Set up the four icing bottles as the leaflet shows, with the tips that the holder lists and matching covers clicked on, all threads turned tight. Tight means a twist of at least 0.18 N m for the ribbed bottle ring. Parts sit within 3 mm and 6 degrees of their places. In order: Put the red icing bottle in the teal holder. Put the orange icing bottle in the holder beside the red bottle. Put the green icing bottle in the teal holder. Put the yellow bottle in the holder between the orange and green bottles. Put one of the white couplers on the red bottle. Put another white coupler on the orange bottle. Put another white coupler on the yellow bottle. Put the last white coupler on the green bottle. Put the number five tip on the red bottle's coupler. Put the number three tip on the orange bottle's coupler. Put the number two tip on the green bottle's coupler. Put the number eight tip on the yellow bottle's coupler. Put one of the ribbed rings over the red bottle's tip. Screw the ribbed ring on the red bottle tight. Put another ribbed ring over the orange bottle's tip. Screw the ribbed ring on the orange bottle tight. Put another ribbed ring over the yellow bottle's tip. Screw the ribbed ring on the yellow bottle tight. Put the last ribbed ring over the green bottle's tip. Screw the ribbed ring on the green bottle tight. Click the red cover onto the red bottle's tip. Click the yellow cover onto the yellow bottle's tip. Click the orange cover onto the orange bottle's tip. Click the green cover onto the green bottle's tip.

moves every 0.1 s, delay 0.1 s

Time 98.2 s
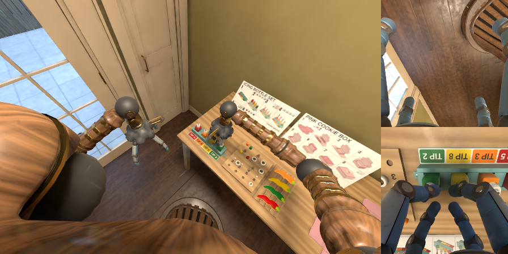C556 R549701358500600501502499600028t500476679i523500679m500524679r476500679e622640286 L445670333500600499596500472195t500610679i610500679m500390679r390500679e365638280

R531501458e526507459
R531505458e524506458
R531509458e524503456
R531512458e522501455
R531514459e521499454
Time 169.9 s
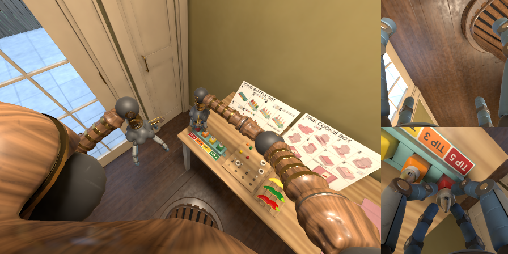C556 R517711393500600500434500575038t500471679i529500679m500529679r471500679e584632313 L445670333500600499596500472195t500610679i610500679m500390679r390500679e365638280

R500499498499451500500e505482510
R501499499500452500500e504481511
R501499499500452500500
R501498499500453500500
R501498498500453500500
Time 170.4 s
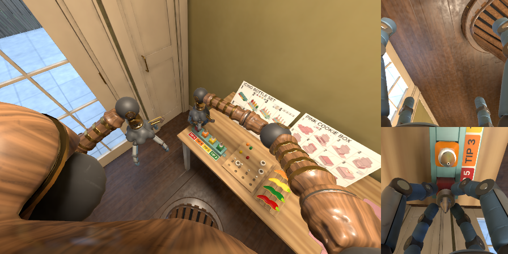C556 R517711393501600500401501490038t500471679i529500679m500529679r471500679e587623318 L445670333500600499596500472195t500610679i610500679m500390679r390500679e365638279

R501499498500453500500e501488507
R501499499500453501500
R501498499499466501500
R500499499500485500500
hold
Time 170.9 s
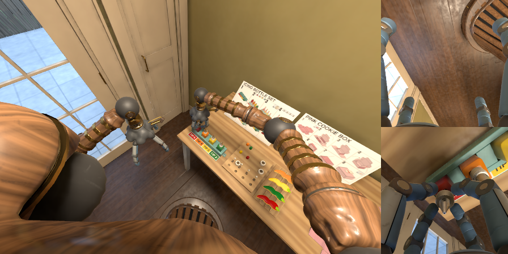C556 R517710394500600500441500419038t500471679i529500679m500529679r471500679e589618320 L445670333500600499596500472195t500610679i610500679m500390679r390500679e365638279

hold
Rt500501500i499500500m500499500
R501499498t500506500i495500500m500495500r505500500
hold
R501499499500501500500t500506500i495500500m500494500
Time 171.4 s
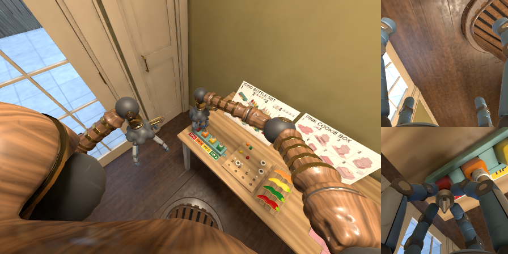C556 R517710393500600500443501418033t500474679i527500679m500527679r472500679e589618320 L445670333500600499596500472195t500610679i610500679m500390679r390500679e365638279

Rt500501500i494500500m500499500r501500500
Rt500503499i497500499m500496498r503500499
R501499498500504500500t500506497i493500496m500491495r508500496
R501500498500521500500t500508496i491500494m500488494r512500495
R501500499500538500500e495507498
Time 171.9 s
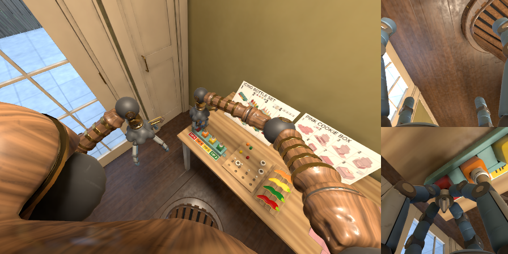C556 R517710393501600500437500422029t500476679i524500679m500526679r474500679e589619320 L445670333500600499596500472195t500610679i610500679m500390679r390500679e365638279

R501500498500546500500t500508496i490500495m500488495r512500495
R501500498500548500500t500509495i488500494m499486493r513500493
R501500498500548500500i487500494m499485493r514500493e494509496
R501500498500548500500
R501499498500548500500r513500494
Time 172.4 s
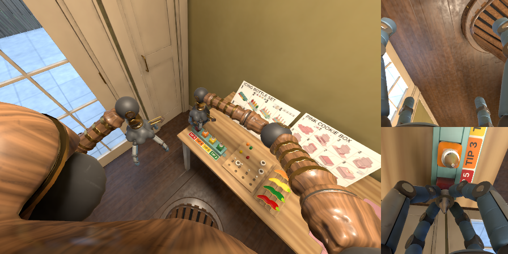C556 R517710393500600500400500501028t500477679i523500678m500525679r475500679e588624318 L445670333500600499596500472195t500610679i610500679m500390679r390500679e365638280

R501499498500548500500e492509496
R501499498500548499500
R501499498500548499500
R500500498500548500500e492510496
R500499498501548500500
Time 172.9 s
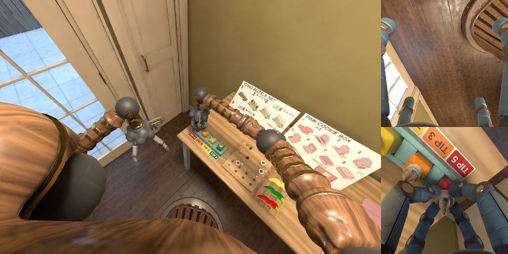C556 R517711393500600499441501581028t500477679i523500678m500525679r475500679e585630314 L445670333500600499596500472195t500610679i610500679m500390679r390500679e365638279

R501499498500548499500
R500499499500549500500e489508496
R500499498500546500500i488501494m498485493r514500493
R501499498500536500500
R500499498500529500500
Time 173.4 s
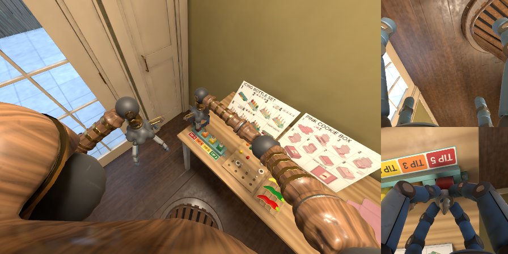C556 R517711393499600499527501596028t500477679i523500678m500525679r475500679e581636310 L445670333500600499596500472195t500610679i610500679m500390679r390500679e365638280

R501499499501527499500
R501499498500526499500e494502499
R501499498500526500500
R501499499500527500500i487504494m495485493r513498494
R501499499500527500500
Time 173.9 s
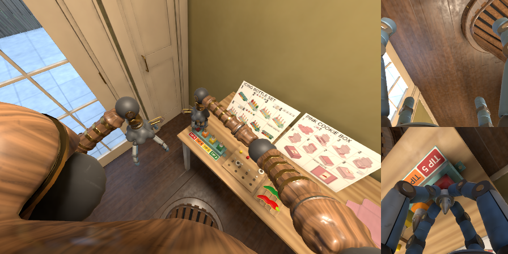C556 R517711393499600500571501570028t500477678i524498679m503525679r476502678e578640308 L445670333500600499596500472195t500610679i610500679m500390679r390500679e365638280

R500499498500527500500i486507493r512495493e494502499
R501498498500527500500t500508496m492485492
R501498498500523500500i487509494m491485493r512492494
R501498499500516499500
R501498498500512499500i487511493m490486493r511491494
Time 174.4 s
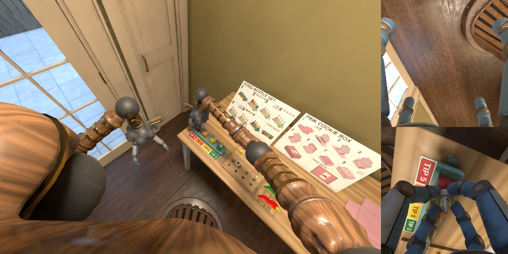C556 R516711393499600499595501530027t500478678i524496679m504524679r477503678e576642306 L445670333500600499596500472195t500610679i610500679m500390679r390500679e365638279

R501499498500496501500
Rt501508496m488486493r511490494
hold
hold
hold
R501499498500509500500
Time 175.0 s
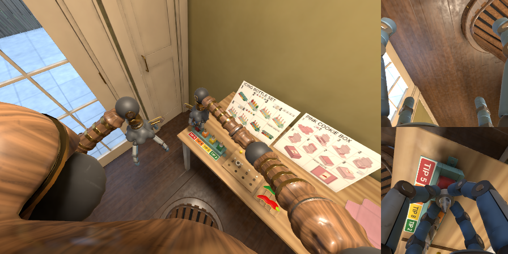C556 R516711393499600499595501532027t500477678i524497679m503524679r477501678e575642306 L445670333500600499596500472195t500610679i610500679m500390679r390500679e365638280

R501499498500516500500
R501499498500518500500
R501499498500518500500
R501499499500512500500
hold
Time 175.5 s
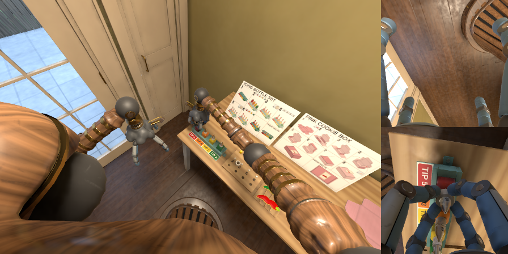C556 R516711393499600500600501509027t500477678i524496679m504524679r477502678e574644305 L445670333500600499596500472195t500610679i610500679m500390679r390500679e365638280

hold
Rt501507497i490508495m492489495r508496496
Rt500502499i497503499m497496499r503498499
Rt500499500i501500500m500501500r499500500
R501499498500503500500t500499500i502500500m500501500r499499500
Rt500498500i502501500m499502500r498499500
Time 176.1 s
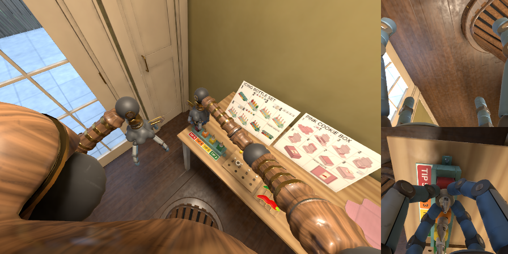C556 R516711393499600500600501505030t500475679i525495679m505525679r475503678e573644305 L445670333500600499596500472195t500610679i610500679m500390679r390500679e365638280

R501498498i502501500m499503500r498499500
R501494499t500495500i504502500m498505500r495499500
R501489499500499500500i505503500m497504500r496498501
R500479499i503503500m497503500e504493506
R502472497r498498501e506492507
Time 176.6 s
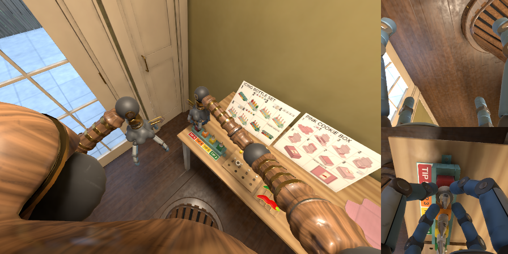C556 R516707393499600500600501504040t500470679i530498679m502530679r471501678e573644305 L445670333500600499596500472195t500610679i610500679m500390679r390500679e365638280

R509472494500499500500i500502500
R517477489500497500500m499500500
R529485481500492500500r499500500
R539493476500487500500
R544498473499481500500e533512477
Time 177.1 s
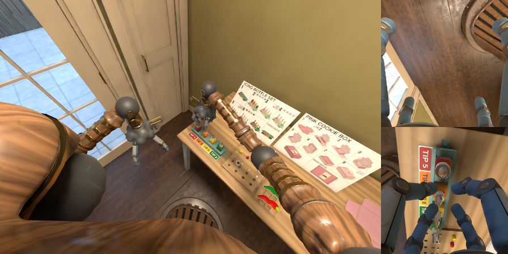C556 R526695387499600501599501513041t500470679i530500679m500531679r470500679e582645302 L445670333500600499596500472195t500610679i610500679m500390679r390500679e365638280

R545500471499476500500e535510476
R546500471499474500500e534510474
R546501471499473499500e532509473
R546500471499473499500e531506473
R546501471499474500500e530505472
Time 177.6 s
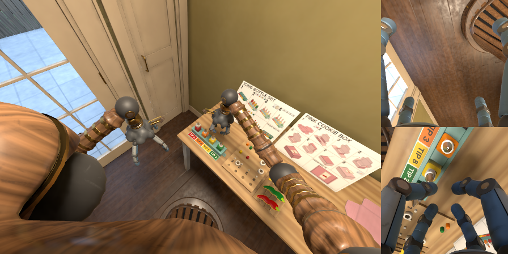C556 R551695372499600501582501557041t500470679i530500679m500531679r469500679e600653287 L445670333500600499596500472195t500610679i610500679m500390679r390500679e365638280

R546504472499474500500e530504470
R546508471499474499500e528503469
R545512472499474499500e527502468
R544515473499474500500e526501467
R544517473499473500500e529497467
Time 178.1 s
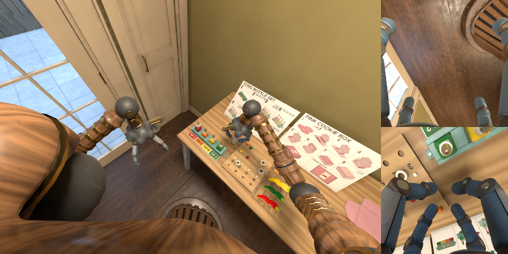C556 R575699358499600501545500590041t500470679i530500679m500531679r469500679e616656268 L445670333500600499596500472195t500610679i610500679m500390679r390500679e364638280

R544517473499474499500e540485469
R544517473499474499500e541480470
R544517472499474500500e533483468
R543517472500475500500e528486467
R542517473500476500500e526485468
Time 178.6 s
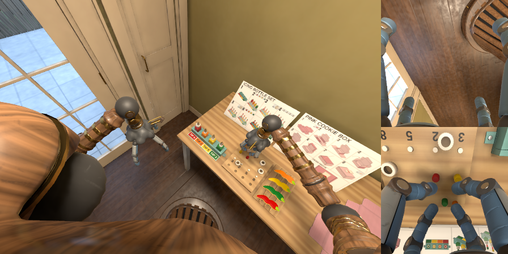C556 R600709343499600500495500600041t500470679i530500679m500531679r469500679e635650248 L445670333500600499596500472195t500610679i610500679m500390679r390500679e364638280

R542516474500479500500e522485470
R540516475500484500500e517486472
R532517480499491500500
R523517485499496500500
R513515491
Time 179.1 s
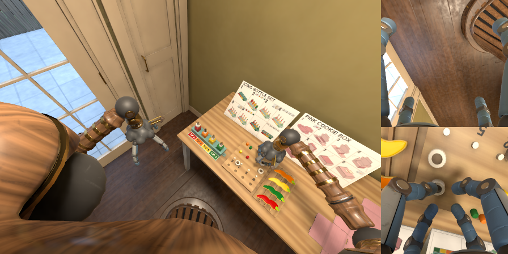C556 R620719331499600500465500594041t500470679i530500679m500531679r469500679e646643231 L445670334500600499596500472195t500610679i610500679m500390679r390500679e364638280

R505510496
R500505499
hold
hold
hold
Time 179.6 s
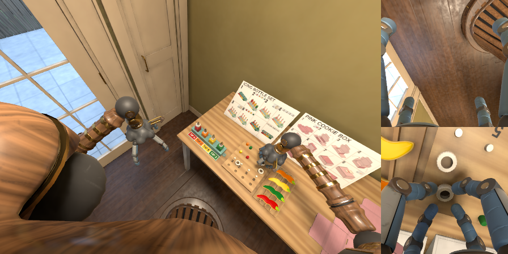C556 R623723330499600500465500593041t500470679i530500679m500531679r469500679e646644228 L445670334500600499596500472195t500610679i610500679m500390679r390500679e364638280

hold
hold
hold
R499500499
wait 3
R500501500
R500504500
R500508500
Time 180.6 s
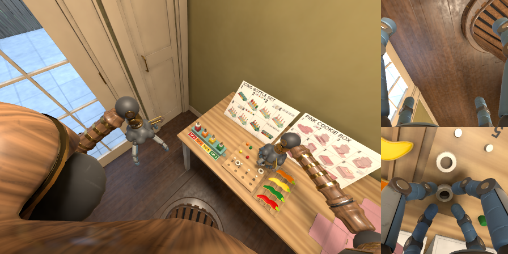C556 R622724330500600500465500594041t500470679i530500679m500531679r469500679e646644229 L445670334500600499596500472195t500610679i610500679m500390679r390500679e364638280

R500510500501500499500
R500508500
R500505499
R499503499
hold
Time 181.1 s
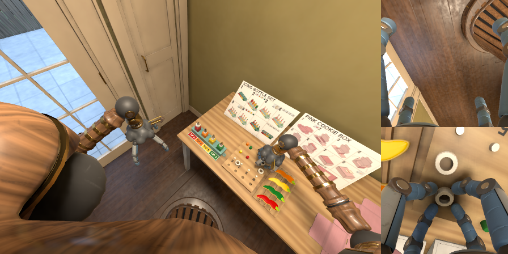C556 R623728330500600500465500594041t500470679i530500679m500531679r469500679e644645229 L445670334500600499596500472195t500610679i610500679m500390679r390500679e364638280

hold
hold
R500499499t500506500i495500500m500494500r505500500
hold
Rt500506500i495500500r505500500
R500499499500501500500t500506500i495500500m500494500r506500500
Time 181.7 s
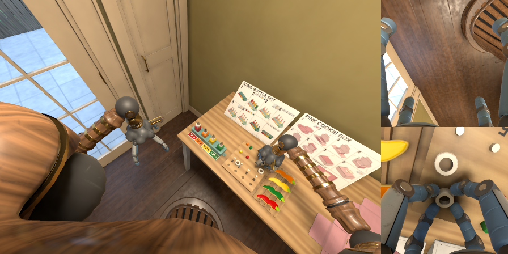C556 R622729330500600500465500594032t500475679i527500679m500526679r473500679e644645229 L445670334500600499596500472195t500610679i610500679m500390679r390500679e364638280

Rt500501500i495500500m500499500r506500500
Ri499500499m500499499r506500499
R499495500t500505498i495500498m500494497r504500498
R498489500500499500500t500508496i491500495m500489495r508500495
R492481503500498500500t500511495i486500493m499485493r512500493
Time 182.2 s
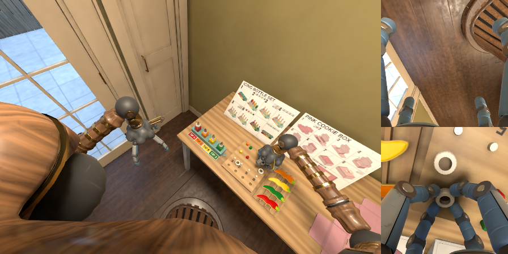C556 R622727330500600500465500594029t500476680i525500679m500525679r476500680e644645229 L445670334500600499596500472195t500610679i610500679m500390679r390500679e364638280

R485476507500496500500
R473475514500487500500
R464476519500475500500
R458478522500462500500
R457479523500452500500e512471550
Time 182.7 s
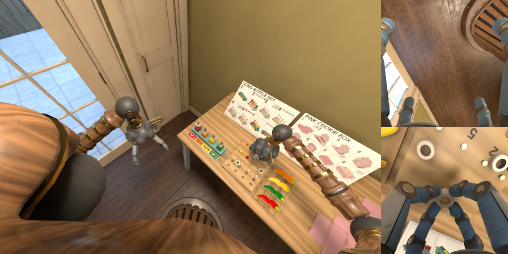C556 R609714338500600501439500579027t500477679i524500679m500525679r477500679e647641239 L445670334500600499596500472195t500610679i610500679m500390679r390500679e364638280

R456479523500449500500e510468553
R457479522500448501500e504469553
R457479522500448501500e498470553
R457479523500449501500e493469553
R456480523500449501500e488470553
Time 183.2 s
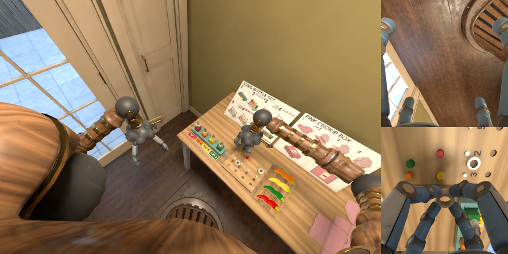C556 R584703351500600500400500492027t500477679i524500679m500525679r477500679e650624267 L445670333500600499596500472195t500610679i610500679m500390679r390500679e364638280

R457480522500448501500e484471551
R456484523500448501500e479474549
R455489523501448501500e473477547
R455495523501449500500e468481544
R456498523501451500500e465484541
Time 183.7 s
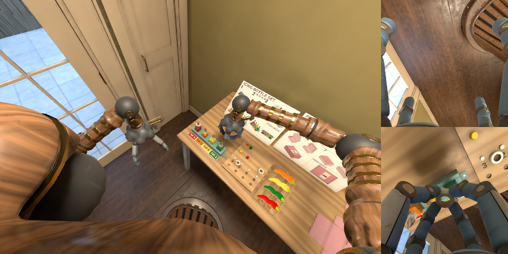C556 R559695364500600499454499411027t500477679i524500679m500525679r477500679e640608296 L445670333500600499596500472195t500610679i610500679m500390679r390500679e364638280

R456499523500452501500e463486537
R458499523500453501500e461488534
R461500520501462501500m500487494e462493528
R465503518501475501500e465497522
R474510513501486501500
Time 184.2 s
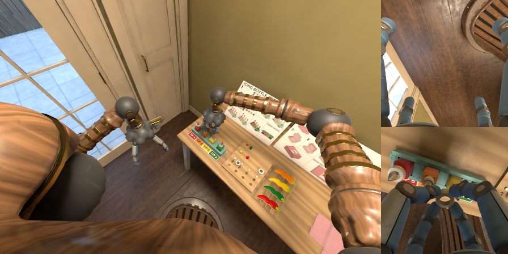C556 R535695377500600499535499406027t500477679i524500679m500525679r477500679e619600316 L445670333500600499596500472195t500610679i610500679m500390679r390500679e365638279

R484518507501494500500
R493519503
R498514500
R502507499
R501501498501500501500
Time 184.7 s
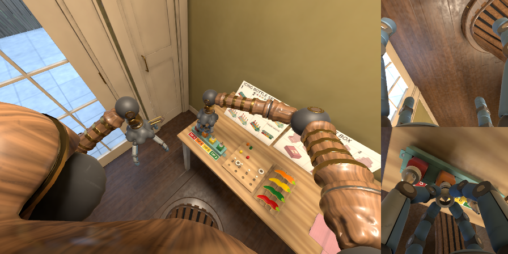C556 R528704380501600499543499410027t500477679i524500679m500525679r477500679e608604320 L445670333500600499596500472195t500610679i610500679m500390679r390500679e365638280

hold
R501499499
hold
R501501499
R501503500
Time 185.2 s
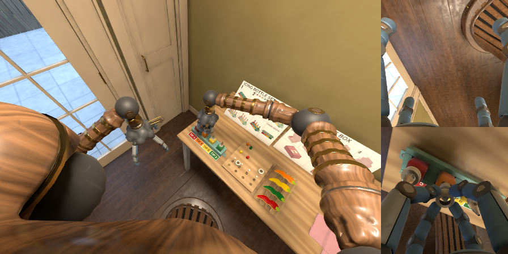C556 R528704380500600500543500410027t500477679i524500679m500525679r477500679e609604320 L445670333500600499596500472195t500610679i610500679m500390679r390500679e365638280

R502504500
R501504499
R501505499
R501505499
R501504498
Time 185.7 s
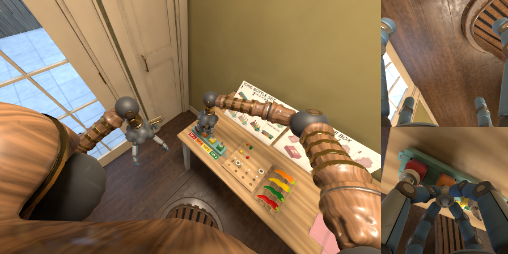C556 R529707381500600500543500410027t500477679i524500679m500525679r477500679e608606320 L445670333500600499596500472195t500610679i610500679m500390679r390500679e365638280

R501504498
R501505499
R500503499
R501499499
hold
hold
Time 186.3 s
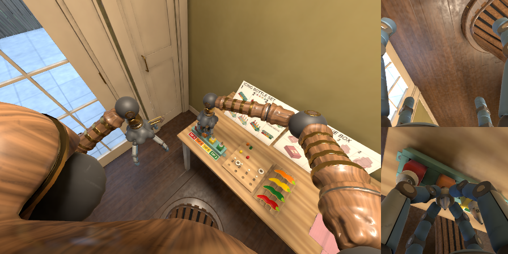C556 R529709381500600500543500410027t500478679i524500679m500525679r477501679e608607319 L445670333500600499596500472195t500610679i610500679m500390679r390500679e365638280

hold
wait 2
R500500499500521500500
R501500499500542500500t500510495m501485493r513499493
R502500499500548500500i486501493e498513495
R502500499500549500500m500485493
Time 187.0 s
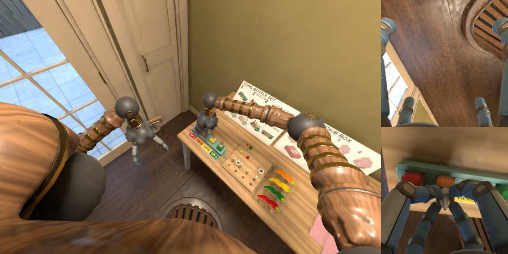C556 R529709381500600499503499400027t500478679i524500679m501525679r477501679e608610318 L445670333500600499596500472195t500610679i610500679m500390679r390500679e365638280

R502500499500549499500
R501500499500548499500e496513495
R501500499501548500500
R501500498501549500500e497514494
R501500498500549500500
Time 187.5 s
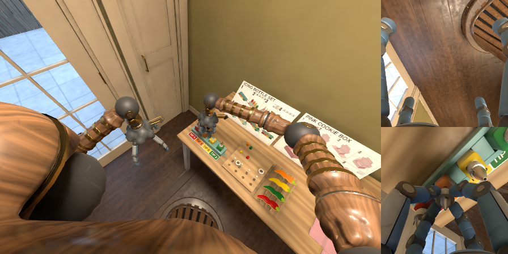C556 R529709381500600500421500439027t500478679i524500679m501525679r477501678e607618314 L445670333500600499596500472195t500610679i610500679m500390679r390500679e365638280

R501500498500548500500
R501500499500548500500e494515493
R501500498500548500500
R501500498500549500500
R501500498500549500500e492515493
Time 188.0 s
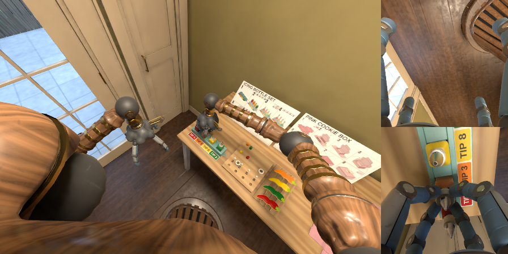C556 R529709381499600500404499528027t500478679i524500679m501525679r477501678e606627309 L445670333500600499596500472195t500610679i610500679m500390679r390500679e365638280

R501500498500548499500
R501500498500549499500
R500500498500550500500e489517491
R500500498501550500500t501510495m499485493r512498494
R500500498501551499500e487516492
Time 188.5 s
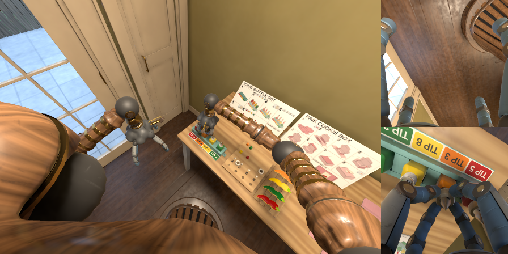C556 R529709380499600500468500595027t500478679i524500679m501525679r477501678e601636304 L445670333500600499596500472195t500610679i610500679m500390679r390500679e365638280

R500500498500551500500
R500501499500551500500e486514492
R500500499500551500500
R500500499500550500500
R500500499500550499500e484512493
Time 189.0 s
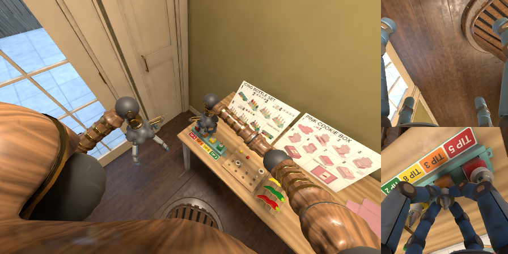C556 R529709380499600500562501579027t500478679i524500679m501525679r477500678e594645299 L445670333500600499596500472195t500610679i610500679m500390679r390500679e365638280

R500500499501551499500
R500500499501551499500e485510493
R500500499500551500500
R501500499500547500500
R501500499501528500500
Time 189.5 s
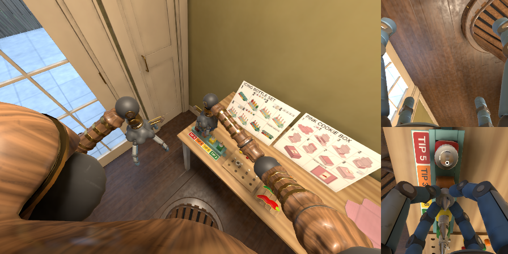C556 R529709380500600499600500492027t500478679i524500679m501525679r477500678e585652294 L445670333500600499596500472195t500610679i610500679m500390679r390500679e365638280

R501500499501509499500
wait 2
Rt501508497i490501496m499488495r509499496
Rt500503499i496500499m500496499r503500499
R500500499500500500500t500499500i501500500m500501500r499500500
Rm500501500r499500500
